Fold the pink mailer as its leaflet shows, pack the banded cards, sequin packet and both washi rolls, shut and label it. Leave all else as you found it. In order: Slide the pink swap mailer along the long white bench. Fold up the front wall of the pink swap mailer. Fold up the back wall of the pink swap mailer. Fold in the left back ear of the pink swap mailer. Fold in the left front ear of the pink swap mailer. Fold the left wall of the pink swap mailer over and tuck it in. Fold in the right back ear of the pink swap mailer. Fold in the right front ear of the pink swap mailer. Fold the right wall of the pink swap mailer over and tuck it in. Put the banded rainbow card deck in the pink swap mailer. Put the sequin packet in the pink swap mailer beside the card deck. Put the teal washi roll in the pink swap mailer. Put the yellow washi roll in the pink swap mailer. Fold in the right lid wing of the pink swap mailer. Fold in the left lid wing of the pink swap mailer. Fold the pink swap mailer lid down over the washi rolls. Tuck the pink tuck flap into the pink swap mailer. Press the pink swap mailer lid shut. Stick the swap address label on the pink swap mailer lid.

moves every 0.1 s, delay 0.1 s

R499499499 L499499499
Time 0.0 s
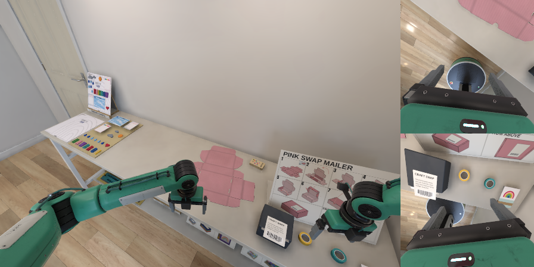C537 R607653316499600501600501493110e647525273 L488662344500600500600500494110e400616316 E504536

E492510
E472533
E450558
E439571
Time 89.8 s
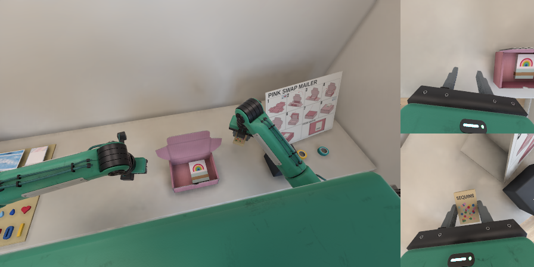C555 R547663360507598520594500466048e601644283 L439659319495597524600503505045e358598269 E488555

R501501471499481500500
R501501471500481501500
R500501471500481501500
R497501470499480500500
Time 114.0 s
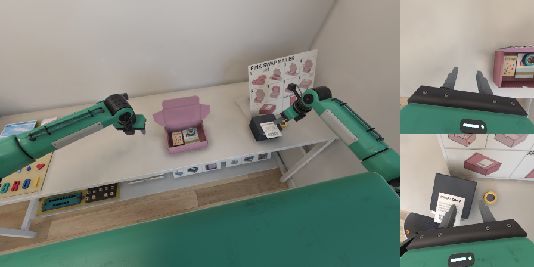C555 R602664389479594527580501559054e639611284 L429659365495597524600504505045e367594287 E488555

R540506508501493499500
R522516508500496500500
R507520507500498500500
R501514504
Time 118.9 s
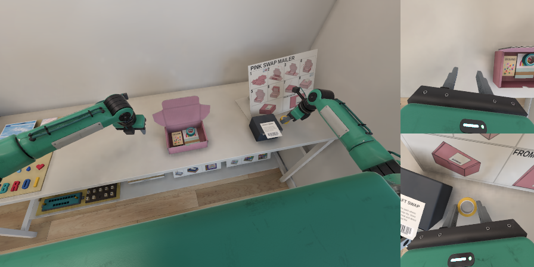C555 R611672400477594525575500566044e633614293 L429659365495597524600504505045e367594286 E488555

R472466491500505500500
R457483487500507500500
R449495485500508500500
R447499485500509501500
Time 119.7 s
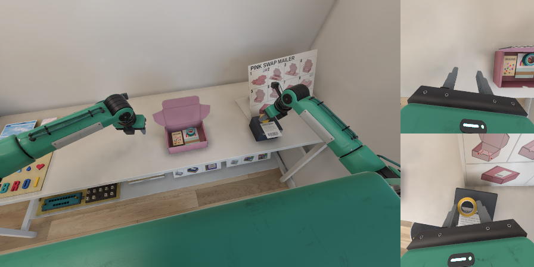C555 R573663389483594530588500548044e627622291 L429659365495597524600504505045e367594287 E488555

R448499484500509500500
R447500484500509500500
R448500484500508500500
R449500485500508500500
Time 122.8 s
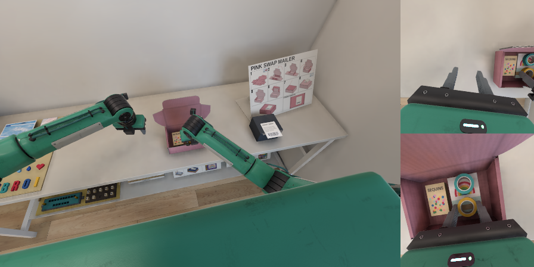C555 R490683372492594534598500521044e569646299 L430659365495597524600503505045e368594287 E488555

hold
hold
R500499499500500500510 L503499500501491489509
L506499500502482479500
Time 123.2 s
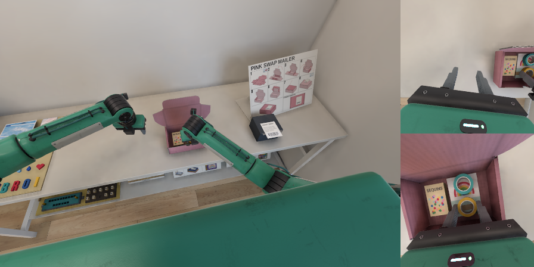C555 R490683371492594533598500521054e569646298 L430659365500597524599497510055e366595285 E488555

L506500499503479475500
L506499500503479474500
R501497499 L506498501503479474500
R501492499 L506498502503479474500e492513475
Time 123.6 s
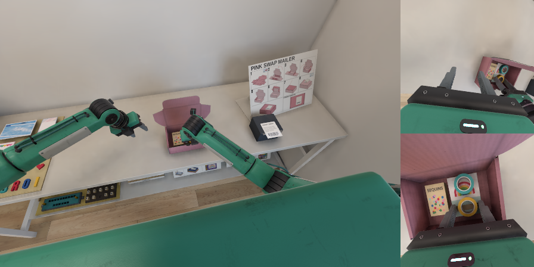C555 R490683372493594533598500521054e569646299 L433659366527591533583461539054e362601274 E488555

R502474500 L506498502503479475500e493512475
R503458501500501502500 L505497502503479475500
R510460504498505508500 L505497502504479474500
R518474507495509515500 L504497502504480476500
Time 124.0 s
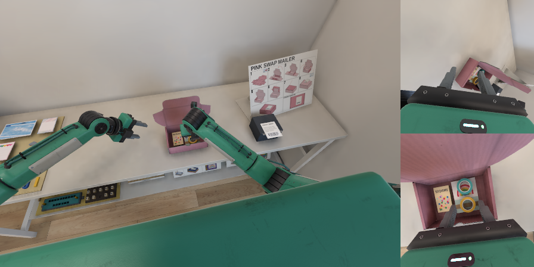C555 R492669372489594533598505518054e570645301 L435658367546574548548433557054e360607262 E488555

R527484511493512522500 L503498500502488485500
R533488514492514527500 L502498500501496495500
R536489516491516529500
R535489516491516530500
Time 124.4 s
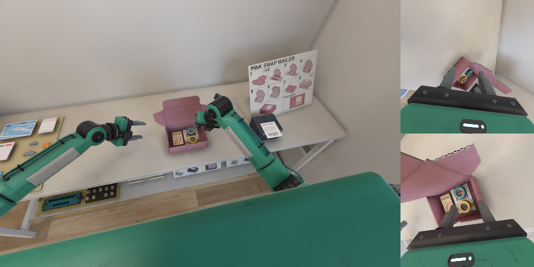C555 R505663378461588527591542496054e578648293 L435658368550567555531427560054e360610258 E488555

R535488516492516530500
R534488517491516529500
R530489517487515526500
R523490516482514523500
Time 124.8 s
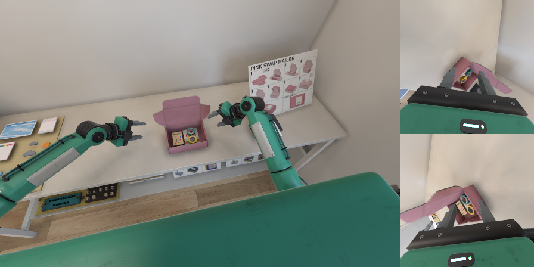C555 R519659386433569527561572468054e581650286 L435658368550567555532427560054e360610258 E488555

R512493513477511518500
R503496512472509514500
R497497510469506511500
R496496509468505509500
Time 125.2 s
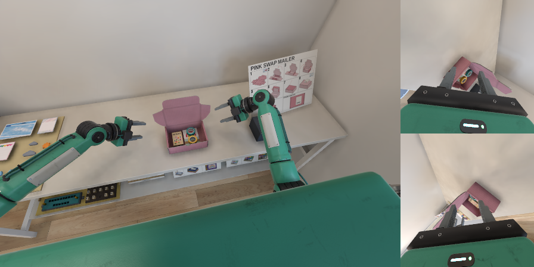C555 R522657391421560511538563433054e576647296 L435658368550567555532427560054e360610258 E488555

R496496509468505509500
R496496509468505510500 L501499498
R495495509468505510500
R494494509469505509500
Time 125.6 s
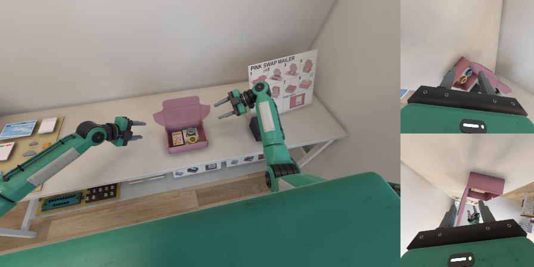C555 R519656396412547490526528407054e570640308 L435658367550567555532427560054e360610258 E488555

R486495507474504508500
R477496503479503507500
R468497497488502503500
R464498493
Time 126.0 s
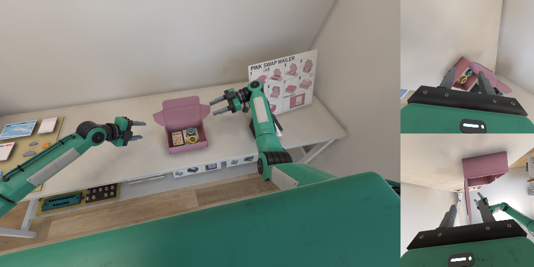C555 R510654397408534481520500402054e562637314 L435658367550567555532427560054e360610258 E488555

R465499491500500500500
R470499492
R479499495
R488499497
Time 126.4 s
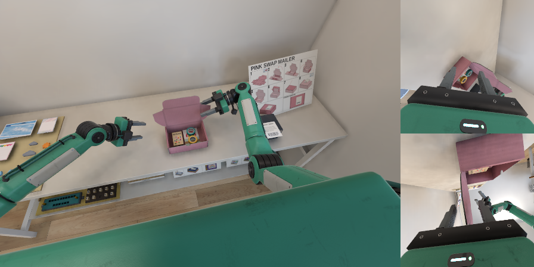C555 R497654395408534481520500402054e556638312 L435658367550567555532427560054e360610258 E488555

R495500498
hold
hold
hold
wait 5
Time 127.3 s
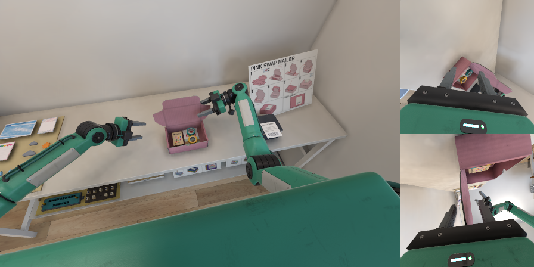C555 R496655394408534481520500402054e555638312 L435658367550567555532427560054e360610258 E488555

L502499500
hold
L502499499
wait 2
R500499498500499500460 L502499508490498491500
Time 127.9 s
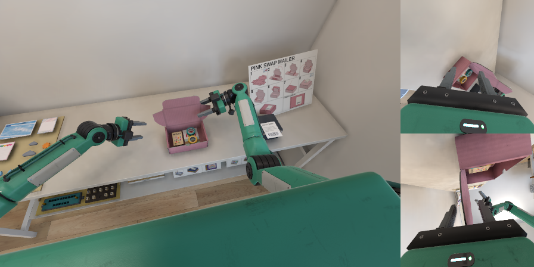C555 R496655394408534481520500402054e555638312 L435658367550567555532427560054e360610258 E488555

R499499498500498500460 L503498518481496481500
R499499499500499500460 L504497523477495477500
R500499500500500500476 L504496523477495477500
L504495521478495478500
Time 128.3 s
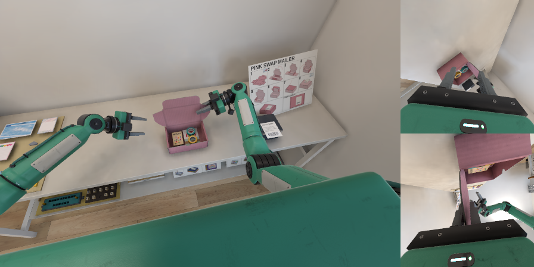C555 R495655394408534480521500402002e555638312 L436658375565565540510440580054e367612268 E488555

L504495521478495478500
L504495522478495478500
L504495523478495478500
L505495522479495479500
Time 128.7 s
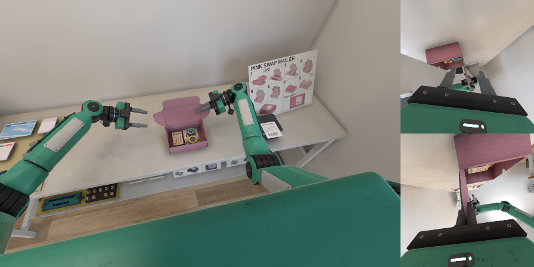C555 R495655394408534480521500402002e555638312 L437656385582551527488470595054e378616281 E488555

L507495520481496482500
L513496515486497487500
L518497509492498493500
L519498501
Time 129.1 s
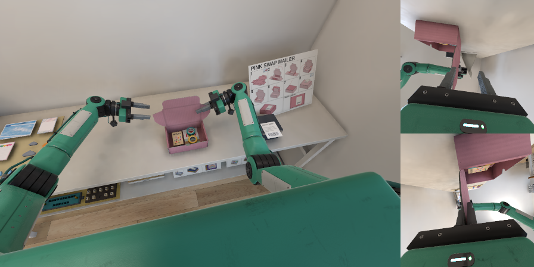C555 R495655394408534480521500402002e554638312 L441654393591535520479499598054e389616290 E488555

L517498494
L514499485e494505490
L513499478e489507484
L517499479e492507486
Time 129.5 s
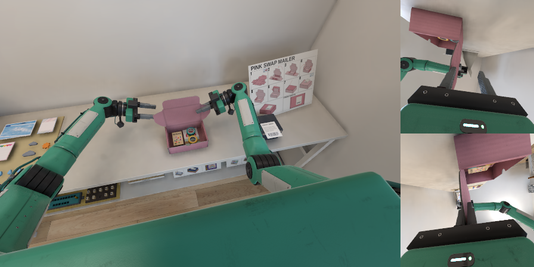C555 R495655394408534479522500402002e555638312 L447654390591535521478500598054e386618286 E488555

L522499484500500499500e499507492
L529499493e507505501
L533499501500501500500
L531499506500502500500
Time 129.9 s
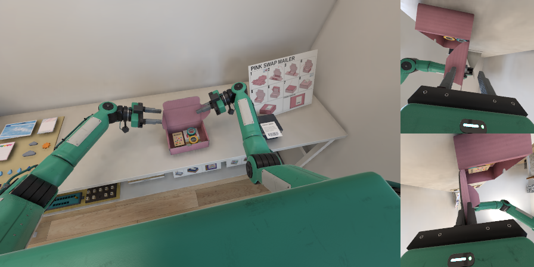C555 R495655394409535479522500403002e555638312 L458654385592534520478500598055e388621285 E488555

L526499507500503500500
L516499503
hold
L500498499501500500500
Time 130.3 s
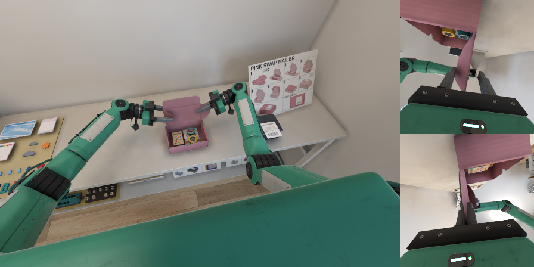C555 R495655394408534480521500402002e554638312 L466654387592534517482501598055e392621288 E488555

hold
hold
hold
hold
hold
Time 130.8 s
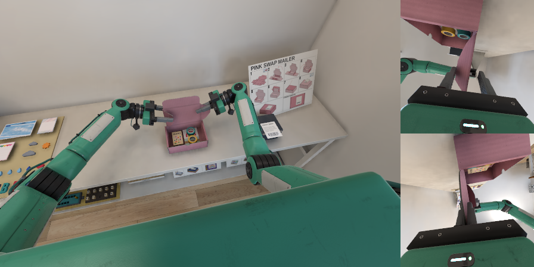C555 R495655394408534480521500402002e554638312 L466654387592534517482500598055e393621289 E488555

L499499500
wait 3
L500499499500500500460
L500499499500500500460
L500499499500500500460
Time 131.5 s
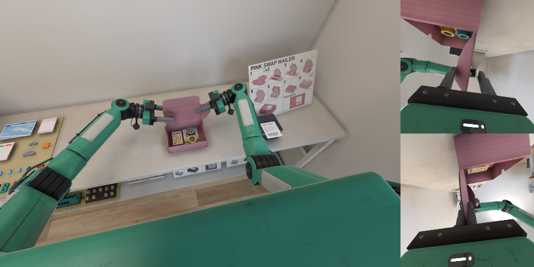C555 R495655394408534481521500402002e554638311 L466654388592534517482500598044e393621289 E488555

L500498499500500500467
hold
hold
hold
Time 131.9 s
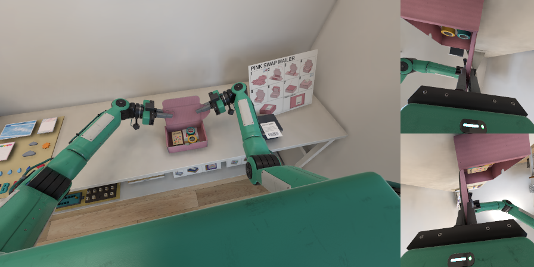C555 R495655394408534481521500402002e554638312 L466654388592534517482500598006e393621289 E488555

L500499499
hold
hold
R500499498501499500523
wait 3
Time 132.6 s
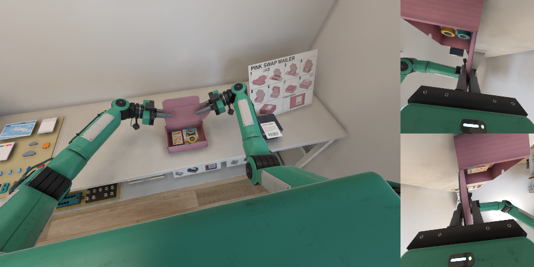C555 R495655394408535480521500402025e554638312 L466654388592534517482500598006e393621289 E488555

hold
hold
R502498499
R504498500
R511498502
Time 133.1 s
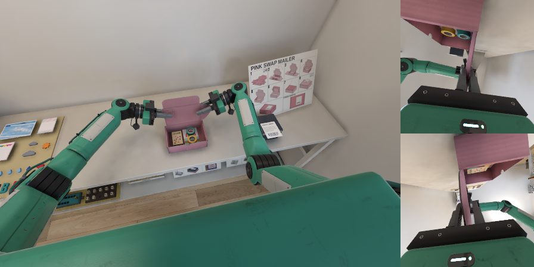C555 R496654394408535480521500402025e555638312 L466654388592534517482500598006e393621289 E488555

R523496504
R530495505
R529495504
R520496497
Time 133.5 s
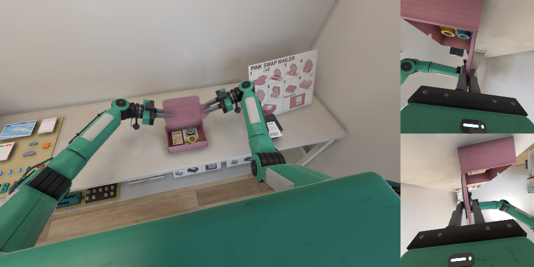C555 R506653396408535480521500402025e560637314 L466654388592534517482500598006e393621289 E488555

R513497489
R505498482
R502499478e506511484
R497499476e510511483
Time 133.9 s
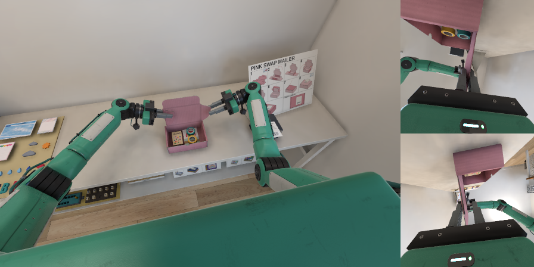C555 R510653390408535480521501402025e563641308 L466654387593534516483500599006e393620289 E488555

R491499478e508509486
R485499482
R480499487
R482501488 L501499497504498501500
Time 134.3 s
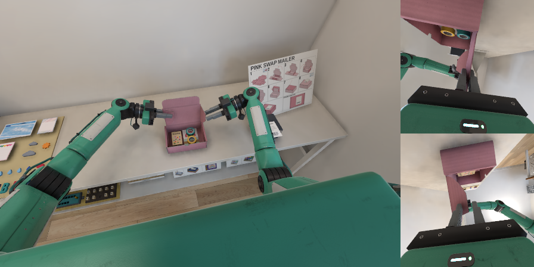C555 R504652383408535480521500402025e564645302 L466654388593534516482500598006e393620289 E488555

R491504487 L502499491511499502500
R500506486 L503500487516499503500
R503506486 L504501486518500504500
R503507488 L504502487518500504500
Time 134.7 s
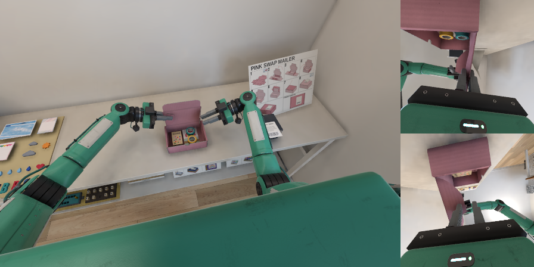C555 R503655378408535480521500402025e563647297 L467655383591534525482479596006e389624282 E488555

R502508489 L504503488518500504500
R502510489 L503504488519500504500
R502510490 L503505488518501504500
R502511490 L504506488518501504500e500510484
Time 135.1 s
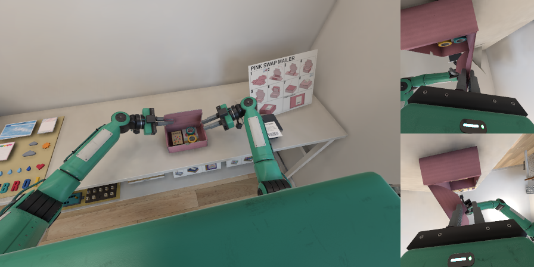C555 R504659374408535480521500402025e564649292 L468656379588532534484453587006e387629273 E488555

R502511491 L504506488518501504500
R501511492 L503507489518501503500
R501512492 L503508490518501503500
R501512493 L503508490517500503500
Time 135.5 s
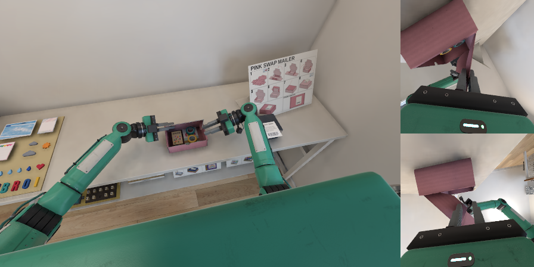C555 R504664370408535480521500402025e565651289 L469660375587527541488431571006e388635265 E488555

R501511495 L503507491515500503500
R500508497 L503506493512500502500
R500505498 L502504496507501501500
R500503499 L502502497504501500500
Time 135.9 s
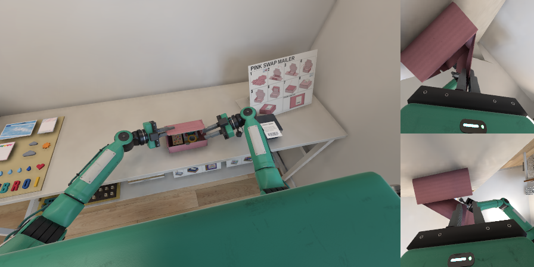C555 R505668369408535480521500402025e565651287 L469663372585523547490419558006e391639260 E488555

R500501499
R500499499
hold
L501499499500501500500
hold
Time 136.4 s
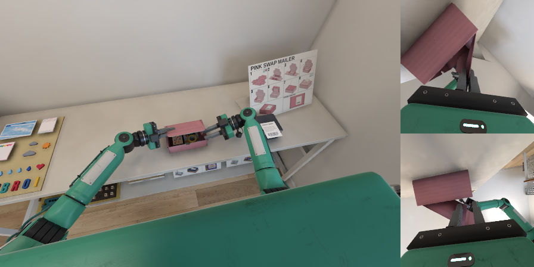C555 R505669369408535480521500402025e565651287 L469663372585523547491418557006e392639259 E488555

hold
hold
R504499504508501501475
R509498508515502502500
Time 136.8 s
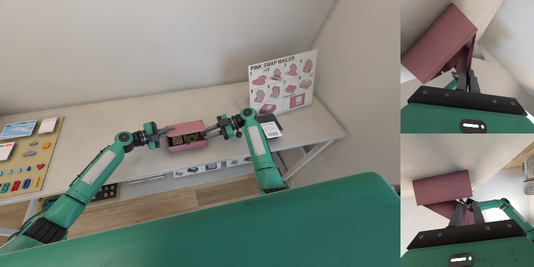C555 R505669370408535482521505402012e566651287 L469663372586523546491418557006e392639260 E488555

R511498509519503502500
R510498509519503502500
R511498510519503502500
R511496510518503502500
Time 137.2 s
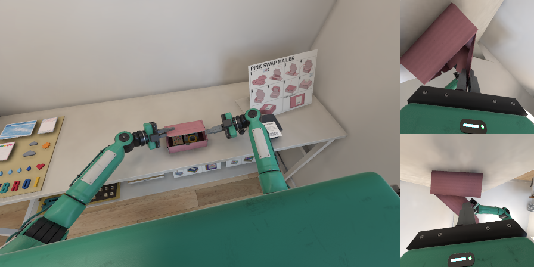C555 R510668374407536496516532407000e568652284 L470663372586523546491418557006e392639260 E488555

R509490506515502501500
R506482500510501501500
R503467493505501501500
R500455488
